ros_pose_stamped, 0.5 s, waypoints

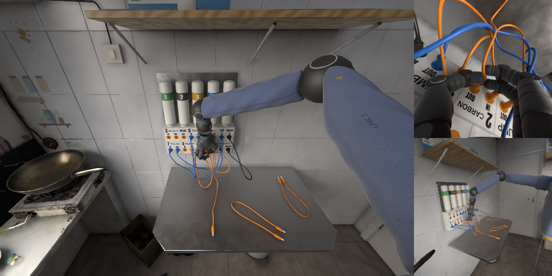R 895 104 199, 34 -2 -94, -60 77 -23, 0, tips 0 -7 154, 15 9 157, -15 12 157. Base. Head 7 31. Camera 144 7 773, 85 11 -51, 13 -99 0
pose: {position: {x: 0.8954, y: 0.1035, z: 0.1986}, orientation: {x: -0.334, y: 0.927, z: -0.070, w: 0.158}}
gripper: {position: 0.0000}
thumb: {thumb_x: 0.0000, thumb_y: -0.0073, thumb_z: 0.1543}
index: {index_x: 0.0152, index_y: 0.0086, index_z: 0.1572}
middle: {middle_x: -0.0152, middle_y: 0.0119, middle_z: 0.1570}
base: {forward: 0.0000, left: 0.0000, turn_left: 0.000}
head: {pan: 0.130, tilt: 0.537}

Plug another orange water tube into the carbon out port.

pose: {position: {x: 0.9123, y: 0.1058, z: 0.1974}, orientation: {x: -0.337, y: 0.926, z: -0.082, w: 0.147}}
gripper: {position: 0.0002}
thumb: {thumb_x: 0.0000, thumb_y: 0.0049, thumb_z: 0.1467}
index: {index_x: 0.0152, index_y: -0.0049, index_z: 0.1507}
middle: {middle_x: -0.0152, middle_y: -0.0025, middle_z: 0.1511}
base: {forward: -0.0002, left: -0.0001, turn_left: 0.000}
head: {pan: 0.129, tilt: 0.538}
